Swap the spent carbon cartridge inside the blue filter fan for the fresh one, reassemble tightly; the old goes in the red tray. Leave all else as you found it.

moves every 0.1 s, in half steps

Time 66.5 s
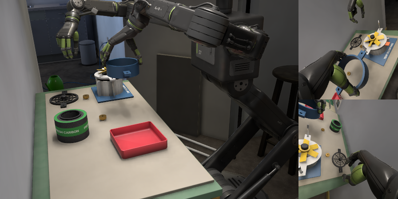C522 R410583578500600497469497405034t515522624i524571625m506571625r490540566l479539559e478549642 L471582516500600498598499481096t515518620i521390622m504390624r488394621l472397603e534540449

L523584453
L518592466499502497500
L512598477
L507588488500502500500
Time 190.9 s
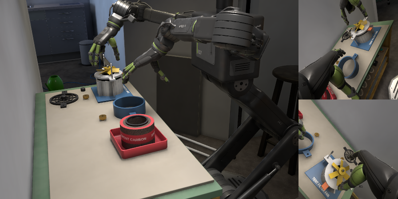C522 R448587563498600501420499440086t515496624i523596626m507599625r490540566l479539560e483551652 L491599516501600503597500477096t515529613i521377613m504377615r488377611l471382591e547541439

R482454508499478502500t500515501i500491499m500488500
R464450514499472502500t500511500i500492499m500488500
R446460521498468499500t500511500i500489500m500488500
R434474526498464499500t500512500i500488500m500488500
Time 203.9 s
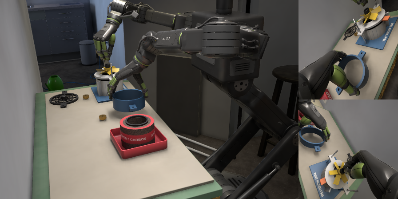C522 R449585564495600496439494421000t515543624i524551625m506550625r490541561l479540555e485554657 L474608510500600499598500478096t516517620i521389621m504390624r488394622l472397603e540547441

Rt501512495m500495497r500500498l500500499
Rt501508497i499495498m500496498r500501497l500501498
Rt500502499i499498499m500499499
Rr500501500l501500500
Rt500502499r500500501
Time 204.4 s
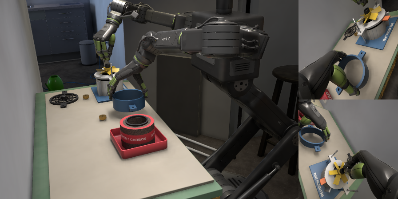C522 R449585564495600497439494421000t515542624i524551625m506550625r490542559l479541554e485554657 L474608510500600499598500478096t516517620i521389621m504390624r488394622l472397603e540547441

R500496500 L503496499
R490488506500496500500t500503499m500499500r500499501l500500501 L502480501
R474480513500490500500 L502458501500498500500e504474505
R447482522500484500500 L499432506e507458509
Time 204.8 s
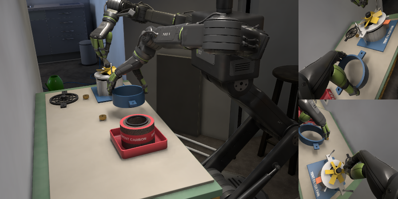C522 R445582565495600496443494418000t515542624i524551625m506550625r490541560l478541555e485554657 L474603510500600499598500479096t516517620i521389621m504390624r488394622l472397603e541544442

R421490532500480500500i500498499 L496412511
R406500537500476500500 L491402523501498498500t496488502i499514504r502506501
R402504540499476502500t500504499i499498499m500498499 L488402532
R406508537499476502500 L482408545
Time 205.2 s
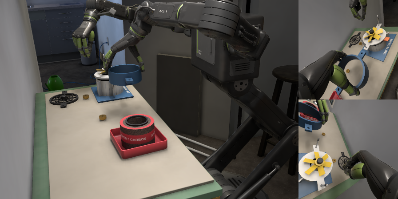C522 R425583573496600496457494410000t515542624i524551625m506550625r490541560l478541555e483556654 L471583515501600500598499480096t515517620i521389621m504390624r488394622l472397603e540535446

R411510536499476502500e474506457 L478416557502498501500e469452552
R432508529501482503500 L474430568e462454561
R453504521501488503500 L470440578503498499500e456460571
R478500510t500503499m500499500 L466454585
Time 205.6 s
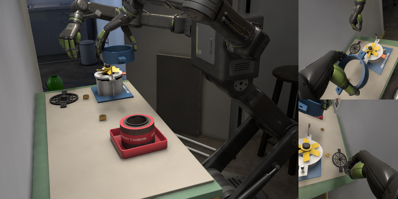C522 R411585579497600495469494405000t515542624i524551625m506550625r490541560l478541555e478557646 L465569531501600501598499481096t515517620i521389621m504390624r488394622l472397603e532525459

L464466588500498500500
Rm499499499 L462476591500498500500
R503496499 L461486593502498501500
R503498499500498500500m500499499 L465504586502498501500e459500585
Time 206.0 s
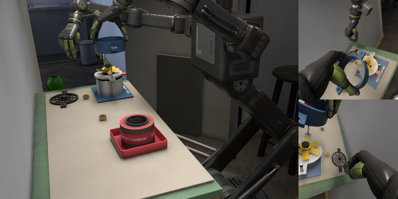C522 R411585579496600495469494405000t515542624i524551625m505550625r490541560l478541555e478557645 L456565551502600501598498482096t515517620i521389621m504390624r488394622l472397603e521522478

L470520575502498501500e467506576
L476540556502498501500e471518557
L484556539502498501500e474526536
L492554521e482524519
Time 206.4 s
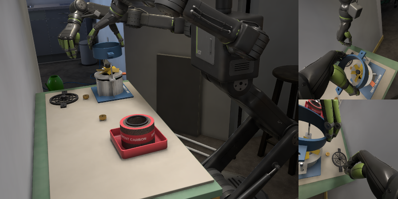C522 R411585579496600495469494405000t515542624i524551625m506550625r490541560l478541555e478557645 L451575563502600502599498484096t515517620i521389621m504390624r488394622l472397603e515525491

L499542509e489518507
L503522499502500501500
hold
R503496499
